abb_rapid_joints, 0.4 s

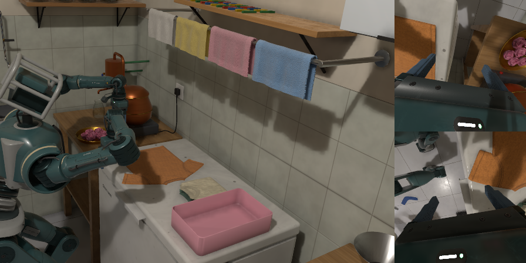R joints 122 41 -97 121 -63 90 -12, 339 -130 113, 0 -1 -100, 100 2 0, 110. L joints 120 41 -105 85 -68 97 -138, 499 234 141, 0 0 -100, 0 100 0, 110. Torso joints 261. Base. Camera -224 -1583 927, 51 77 -39, 85 -52 8
T_ROB_R: MoveAbsJ [121.6,41.2,-97.4,121.3,-63.1,90.3,-12.5], vmax, fine, tool0;
T_ROB_R: g_MoveTo 110.0;
T_ROB_L: MoveAbsJ [119.8,41.2,-105.0,84.9,-68.4,97.1,-137.9], vmax, fine, tool0;
T_ROB_L: g_MoveTo 110.0;
Set_torso [261.5];
Set_base [0.0,0.0,0.0];

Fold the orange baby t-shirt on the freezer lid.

Set_base [19.0,0.0,0.0];
